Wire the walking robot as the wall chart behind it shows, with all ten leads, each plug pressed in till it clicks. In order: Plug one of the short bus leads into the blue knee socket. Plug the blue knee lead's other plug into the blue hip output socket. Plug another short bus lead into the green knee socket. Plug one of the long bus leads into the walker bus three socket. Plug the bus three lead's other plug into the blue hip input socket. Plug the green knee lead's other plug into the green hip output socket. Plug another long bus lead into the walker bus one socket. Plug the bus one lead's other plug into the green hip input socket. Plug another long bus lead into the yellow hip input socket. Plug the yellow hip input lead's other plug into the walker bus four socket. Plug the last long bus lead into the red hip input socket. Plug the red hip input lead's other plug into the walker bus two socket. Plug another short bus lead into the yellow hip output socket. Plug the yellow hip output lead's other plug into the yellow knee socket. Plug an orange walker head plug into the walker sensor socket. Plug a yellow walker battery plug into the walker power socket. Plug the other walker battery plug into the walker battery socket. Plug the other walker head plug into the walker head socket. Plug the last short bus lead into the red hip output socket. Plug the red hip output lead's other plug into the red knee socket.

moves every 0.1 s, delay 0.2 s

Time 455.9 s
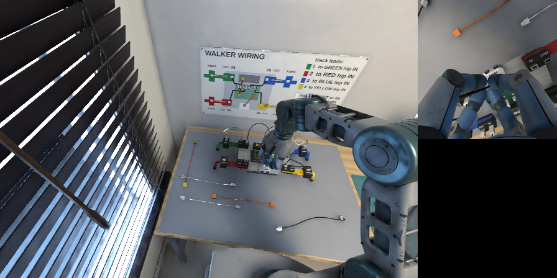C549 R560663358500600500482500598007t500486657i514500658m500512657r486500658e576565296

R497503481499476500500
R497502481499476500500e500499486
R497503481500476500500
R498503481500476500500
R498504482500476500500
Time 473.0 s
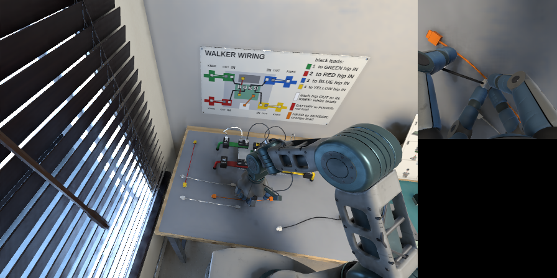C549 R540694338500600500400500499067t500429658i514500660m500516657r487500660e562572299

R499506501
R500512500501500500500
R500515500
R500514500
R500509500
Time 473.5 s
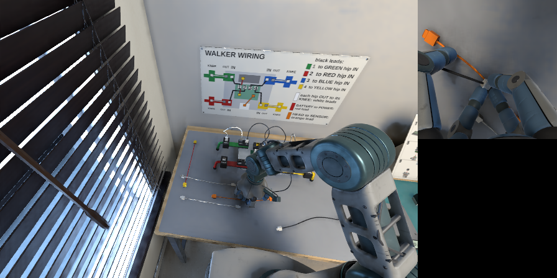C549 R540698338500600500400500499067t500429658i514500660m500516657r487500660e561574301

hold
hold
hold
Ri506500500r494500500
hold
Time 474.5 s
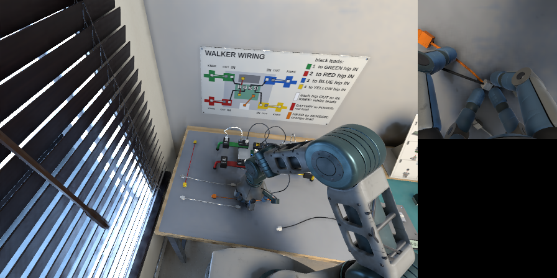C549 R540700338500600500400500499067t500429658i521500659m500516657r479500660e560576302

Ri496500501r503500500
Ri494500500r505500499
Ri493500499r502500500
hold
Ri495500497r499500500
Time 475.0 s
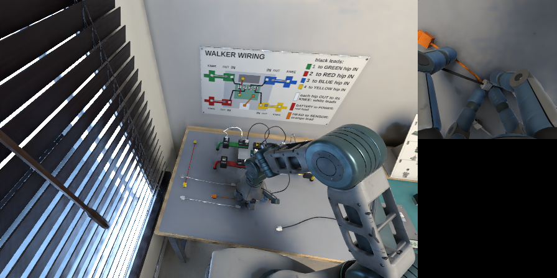C549 R540700338500600500400500499067t500429658i518500661m500516657r483500660e560575302

Ri501500498
Ri505500500
R500499501500501500500i507500500r499500500
R501497503500502500500i504500501
R500497505500503500500i501500500r499500500
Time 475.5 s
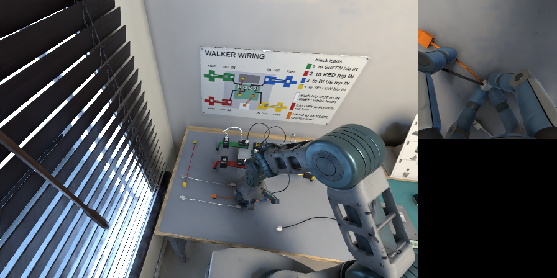C549 R540700338500600500400500499067t500429658i518500659m500516657r482500660e560576302

R500499507500503500500i500500499r499500499
R500500508500503500500r498500499
R500500508500503500500r499500499
R500500508500503500500i500500498r499500499
R500500509500503500500i499500498
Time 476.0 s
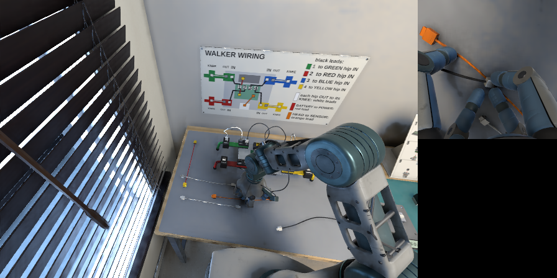C549 R540699342500600500400500505067t500429658i520500658m500516657r481500659e561576304

R500500509500503500500i498500498
R500500508500503500500
R501500507500503500500i500500501
R500500508500503500500
R501497505500504500500
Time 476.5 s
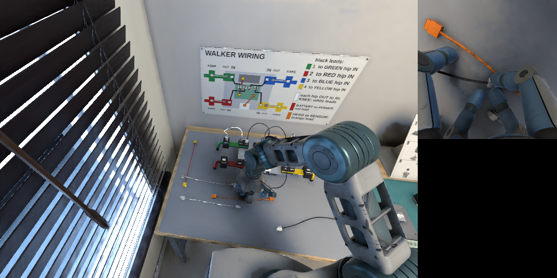C549 R540699346500600500401500510067t500429658i519500656m500516657r480500658e561577307

R502493499501504500500
R504490494501504500500
R504489493500505500500
R503492495
R501496497500502499500
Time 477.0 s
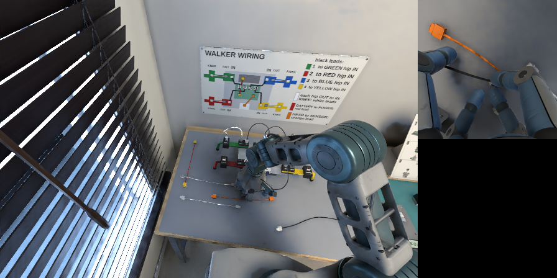C549 R541696346500600501402500518067t500429658i520500658m500516657r480500658e562575304

hold
hold
hold
hold
R496501498499497501500
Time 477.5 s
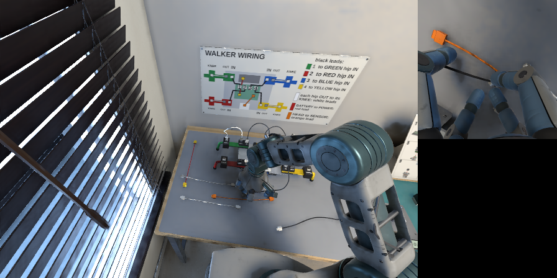C549 R542695345501600501402500520067t500429658i520500658m500516657r480500658e562574303

R491502496499494501500
R489502496499493500500
R489502496500493500500
hold
R498500499
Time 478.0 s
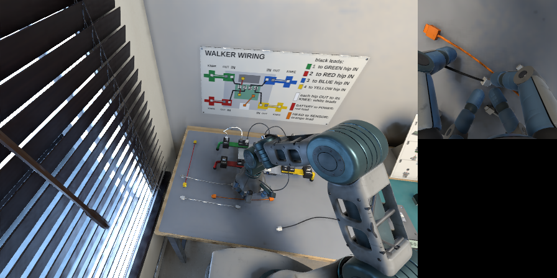C549 R537696343500600500400500509067t500429658i520500658m500516657r480500658e560574304

hold
R500500500
Ri498500500
hold
hold
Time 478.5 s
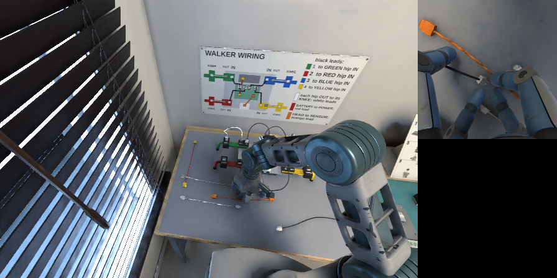C549 R537696343500600500400500509067t500429658i519500658m500516657r480500658e560574304

hold
hold
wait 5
R502503501500496500500
R504506502500493500500e501506502
R505508503500493500500e501508503
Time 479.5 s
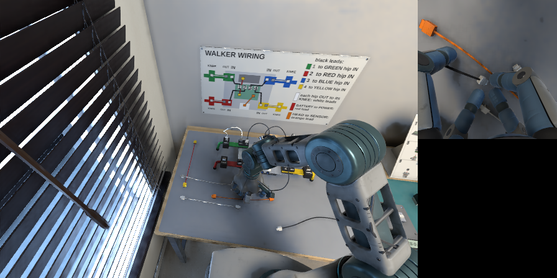C549 R537696343500600500400500509067t500429658i518500658m500516657r480500658e560575304

R504508503500494500500
R502509501
R500509501
R500506500
hold
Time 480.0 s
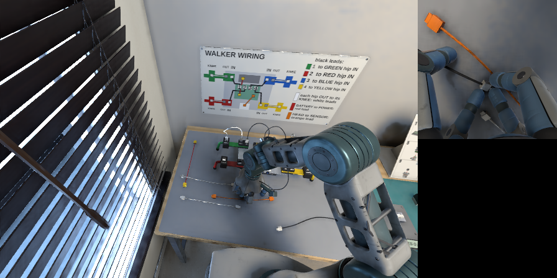C549 R539700344500600499400500499067t500429658i518500658m500516657r480500658e560578306

Rm500500501r499500499
hold
hold
Ri498500500r502500500
Ri494500500r506500500
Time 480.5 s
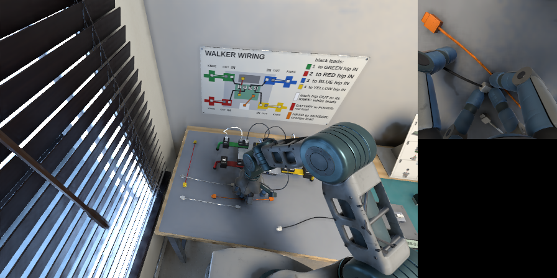C549 R539701344500600500400500499067t500429658i518500657m500516658r480500657e560578306

hold
Ri494500500r506500500
Ri493500499m500500499r506500500
Rr506500500
Ri492500498r506500500
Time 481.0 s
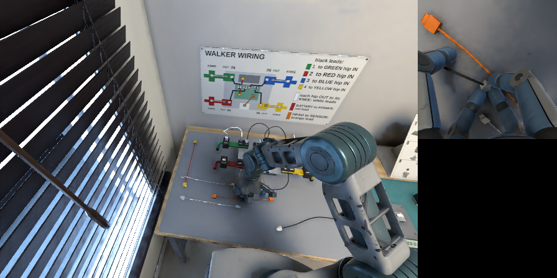C549 R539701344500600499400500499067t500429658i515500659m500516658r485500658e560578306

Rr506500500
Ri491500498r507500499
Ri490500497r509500497
Ri489500495r512500494
Ri486500493
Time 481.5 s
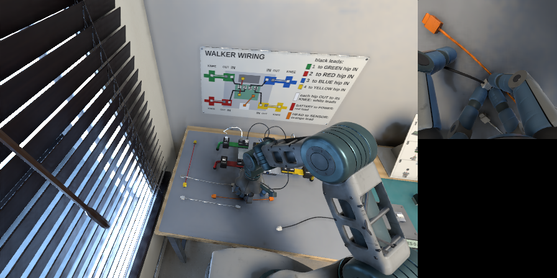C549 R539700344500600499400500499067t500429658i515500660m500516657r487500660e560578306

hold
R500503501
R500498502i492500497r503500498
R500493502i488500494r503500497
R500489500i486500493
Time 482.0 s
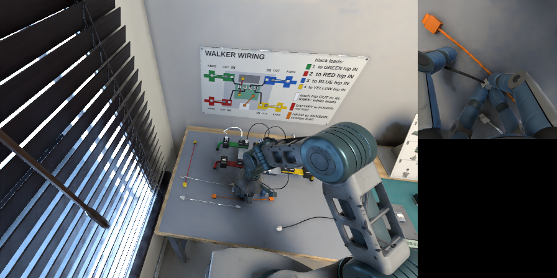C549 R539700344500600499400500499067t500429658i515500660m500516657r488500660e560577306

R500487499i486500493r507500496
R500486500i486500493r513500494
R500488500i486500493
R500492500
hold
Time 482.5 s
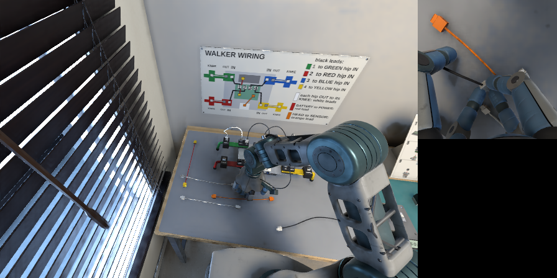C549 R539694344500600500400500499067t500429658i511500658m500516657r483500660e562573303

hold
hold
Ri503500499r512500495
Ri506500500
Ri506500500
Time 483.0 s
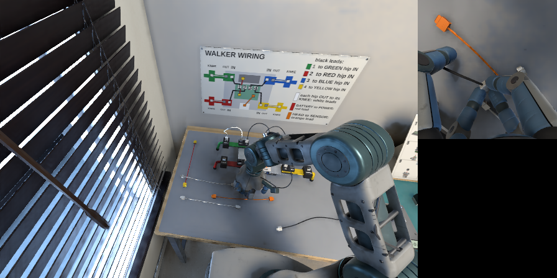C549 R539693344500600500400500499067t500429658i514500659m500516657r486500660e562573303

Ri500500498r509500496
Ri492500496r507500496
Ri487500495m500500501r507500497
hold
hold
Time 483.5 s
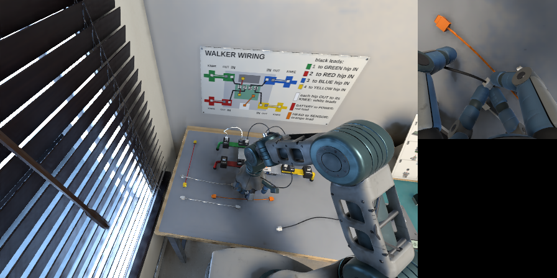C549 R539693344500600500400500499067t500429658i518500659m500516657r491500658e562573303

Ri490500496r510500495
Rr511500494
Rr512500494
hold
Ri495500498r510500495
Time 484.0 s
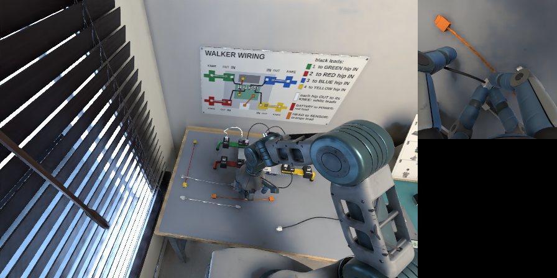C549 R539693344500600500400500499067t500429658i517500659m500516658r490500658e562573303

Ri492500496r510500495
Ri489500495
Ri486500494r510500495
hold
Ri486500494r511500495
